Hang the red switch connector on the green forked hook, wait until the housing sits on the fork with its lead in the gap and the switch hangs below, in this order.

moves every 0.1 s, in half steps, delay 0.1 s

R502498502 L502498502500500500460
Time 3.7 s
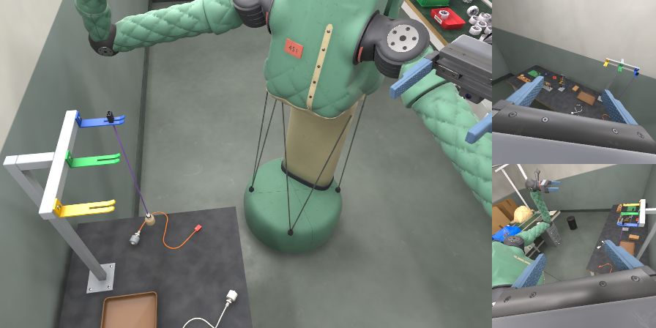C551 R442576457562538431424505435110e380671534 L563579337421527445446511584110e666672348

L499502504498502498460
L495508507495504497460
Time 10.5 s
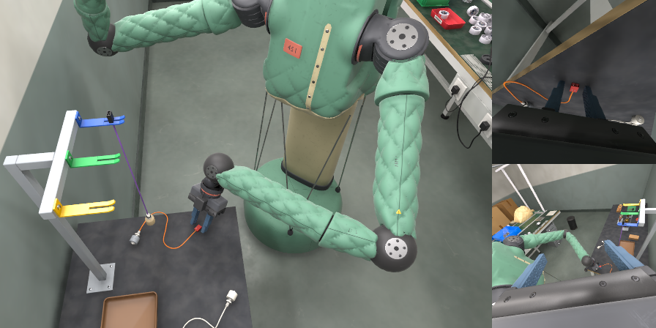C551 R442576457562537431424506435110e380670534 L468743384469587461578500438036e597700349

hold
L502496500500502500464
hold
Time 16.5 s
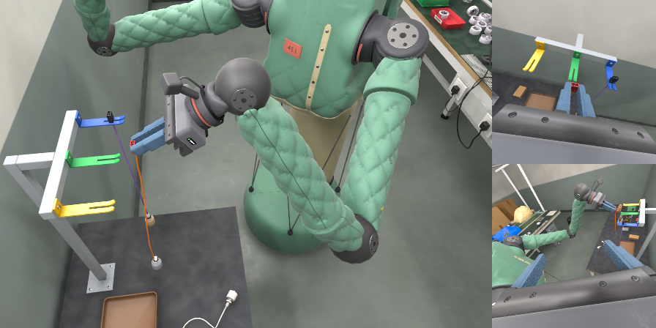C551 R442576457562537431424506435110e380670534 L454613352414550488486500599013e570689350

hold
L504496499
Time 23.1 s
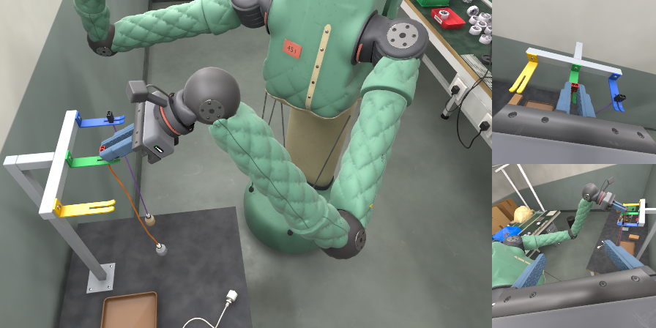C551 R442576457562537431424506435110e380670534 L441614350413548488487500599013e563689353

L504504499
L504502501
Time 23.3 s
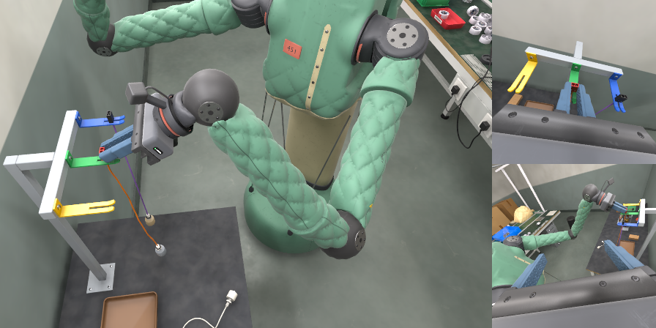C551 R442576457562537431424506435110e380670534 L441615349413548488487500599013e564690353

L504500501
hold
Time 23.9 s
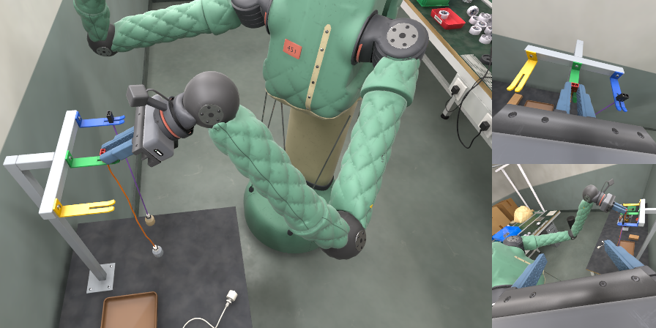C551 R442576457562537431424506435110e380670534 L441616349413548488487500599013e564690353

L504500501
hold
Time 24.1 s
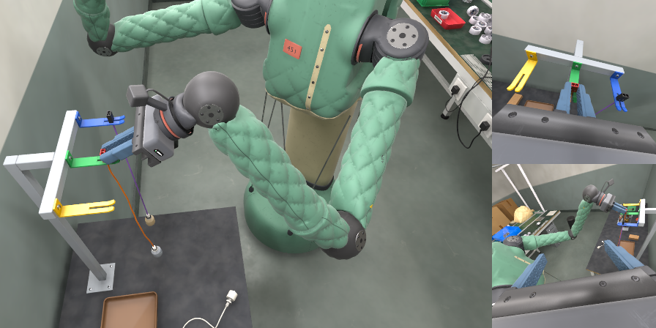C551 R442576457562537431424506435110e380670534 L441616349413548488487500599013e564690353

hold
hold
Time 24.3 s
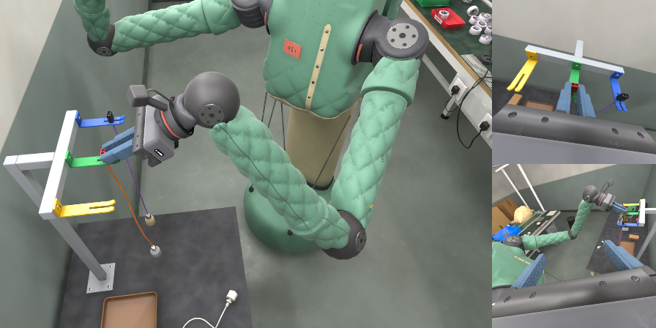C551 R442576457562537431424506435110e380670534 L441616350413547488487500599013e564690353

L502500500500500500532
hold
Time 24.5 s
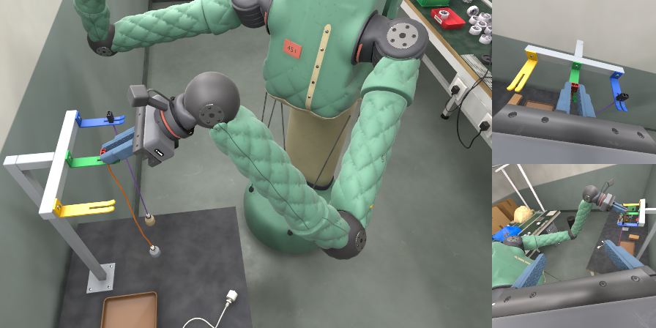C551 R442576457562537431424506435110e380670534 L441616350413547488487500599013e564690353

hold
L504498501
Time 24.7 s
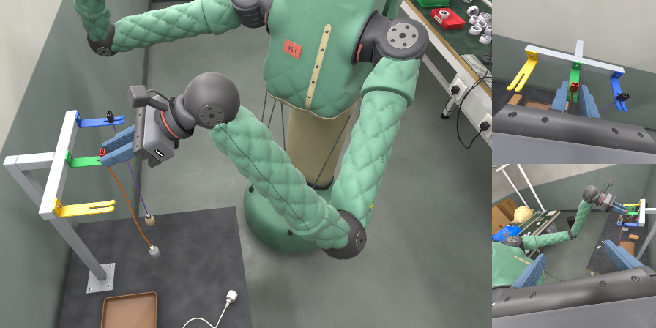C551 R442576457562537431424506435110e380670534 L441616349413547488487500599044e564691353

hold
hold
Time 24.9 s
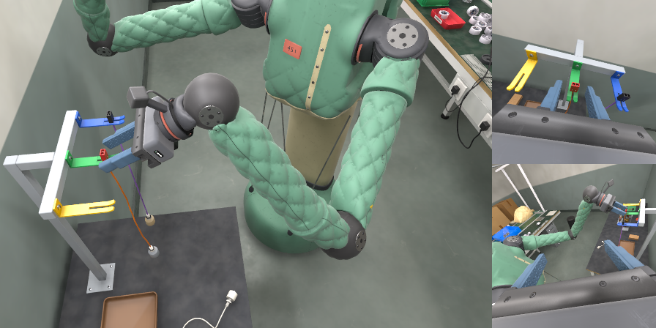C551 R442576457562537431424506435110e380670534 L441616349413547488487500599045e564691353

L506494501
L512490502
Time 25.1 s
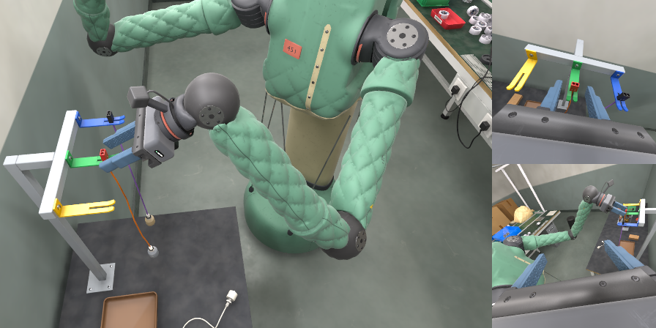C551 R442576457562537431424506435110e380670534 L441616349413547488487500599045e564691353

L525482504
L541474506
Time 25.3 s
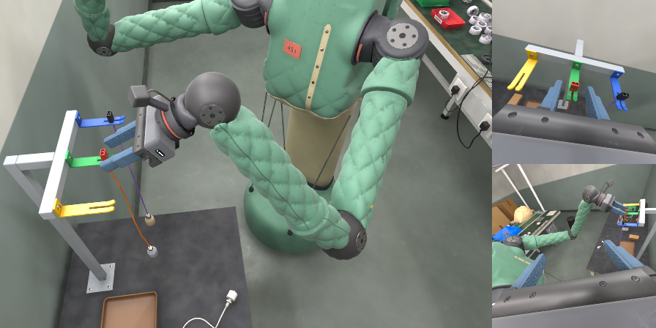C551 R442576457562537431424506435110e380670534 L443615350413547488487500599045e565690352

L560464507e515494492
L574458511
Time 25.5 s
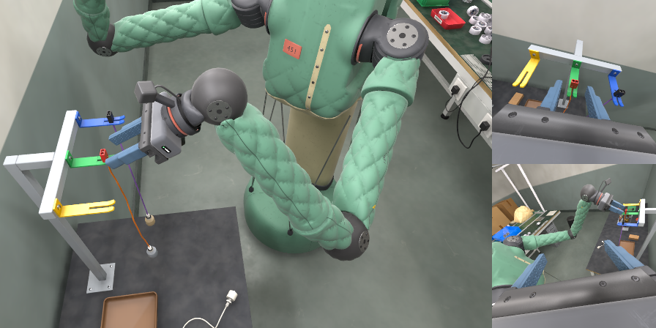C551 R442576457562537431424506435110e380670534 L449612350413547488487500599045e567689351

L579460513
L574464509
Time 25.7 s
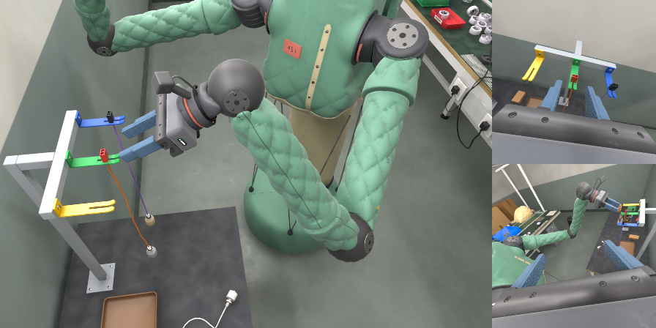C551 R442576457562537431424506435110e380670534 L455609351413547488487500599045e571688349

L558472508
L541480506
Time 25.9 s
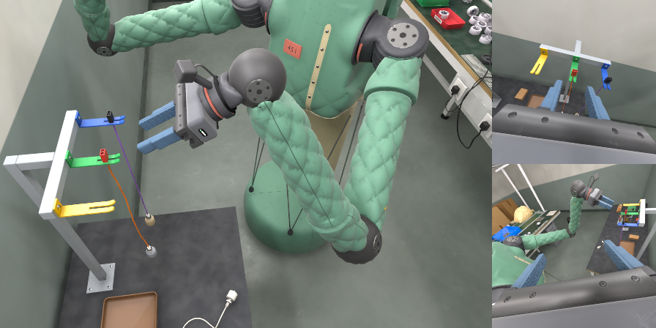C551 R442576457562537431424506435110e380670534 L462605352413547488487500599045e573687348

L523490505
L512494502
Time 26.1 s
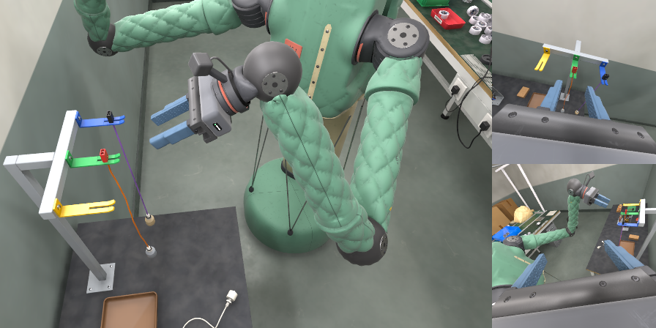C551 R442576457562537431424506435110e380670534 L465604353413547488487500599045e575686347

hold
hold
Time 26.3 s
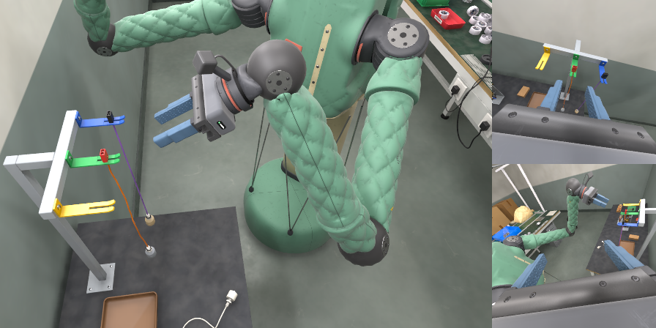C551 R442576457562537431424506435110e380670534 L466604353413547488487500599045e575686347

hold
hold
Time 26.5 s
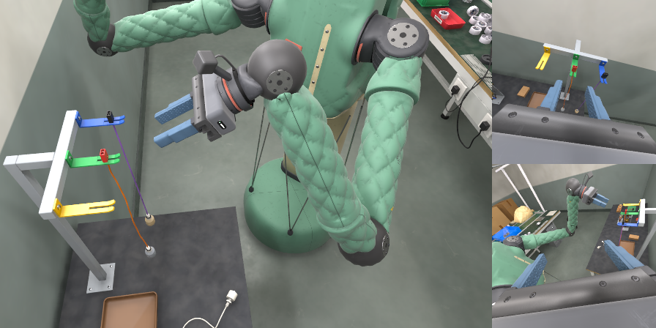C551 R442576457562537431424506435110e380670534 L466604353413547488487500599045e575686347

hold
hold
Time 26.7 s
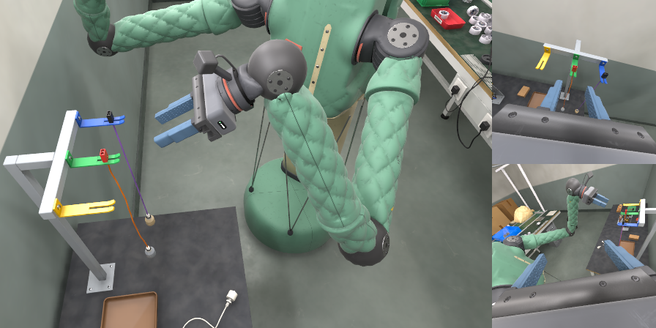C551 R442576457562537431424506435110e380670534 L466604353413547488487500599045e575686347

hold
hold
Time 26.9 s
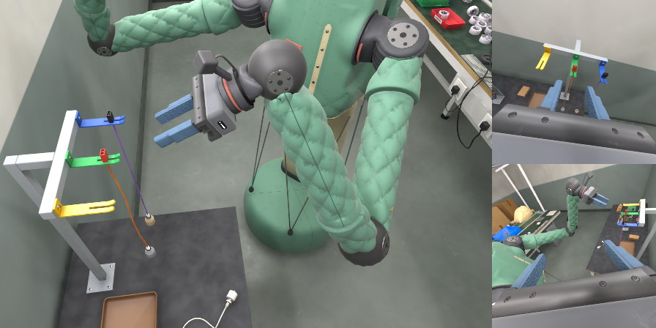C551 R442576457562537431424506435110e380670534 L466604353413547488487500599045e575686347

hold
hold
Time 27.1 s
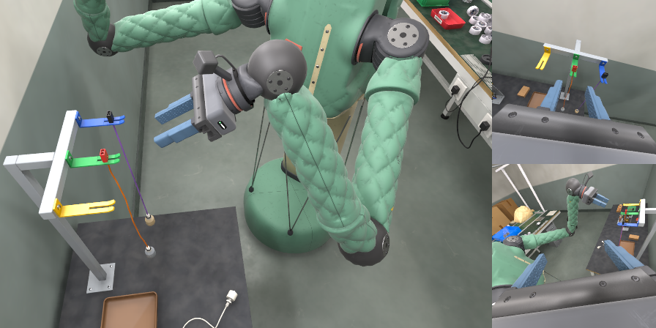C551 R442576457562537431424506435110e380670534 L466604353413547488487500599045e575686347

hold
hold
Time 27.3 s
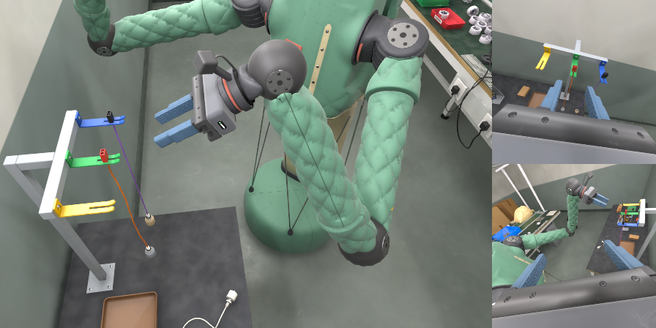C551 R442576457562537431424506435110e380670534 L466604353413547488487500599045e575686347

hold
hold
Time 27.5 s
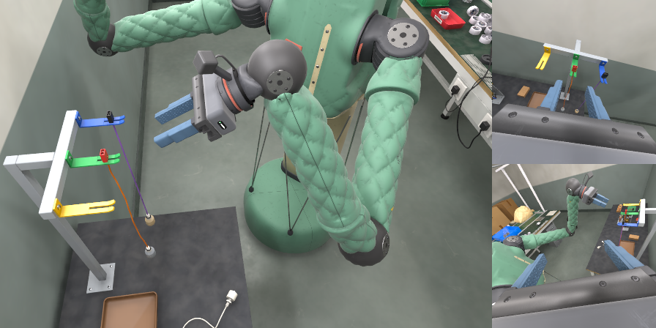C551 R442576457562537431424506435110e380670534 L466604353413547488487500599045e575686347

hold
hold
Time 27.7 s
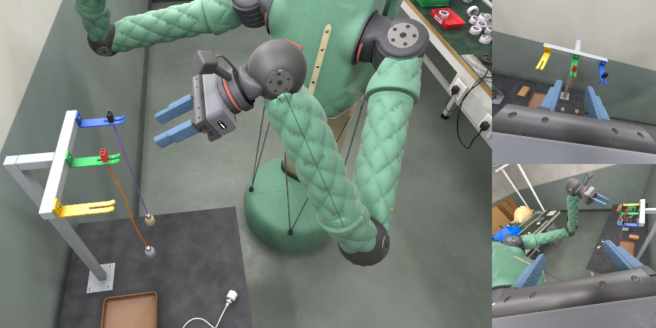C551 R442576457562537431424506435110e380670534 L466604353413547488487500599045e575686347

hold
hold
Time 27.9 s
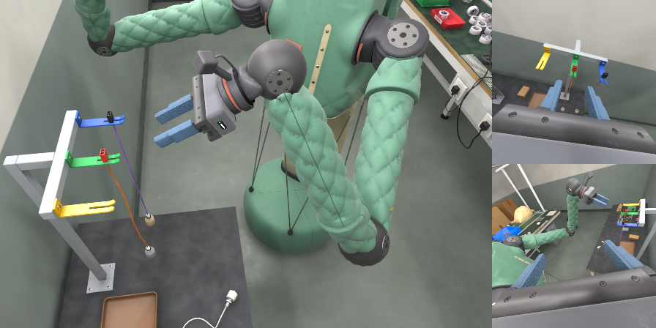C551 R442576457562537431424506435110e380670534 L466604353413547488487500599045e575686347

hold
hold
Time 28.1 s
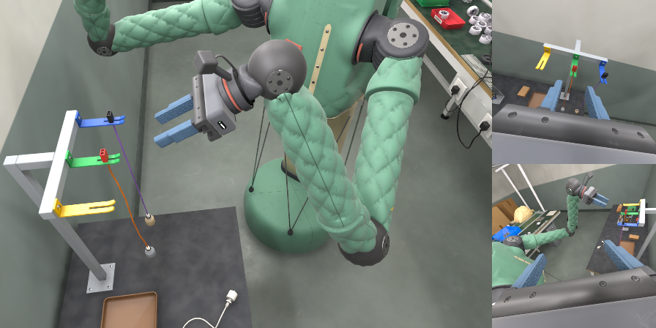C551 R442576457562537431424506435110e380670534 L466604353413547488487500599045e575686347

hold
hold
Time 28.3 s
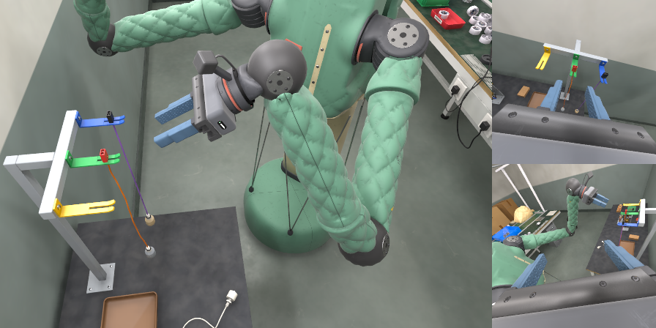C551 R442576457562537431424506435110e380670534 L466604353413547488487500599045e575686347

done
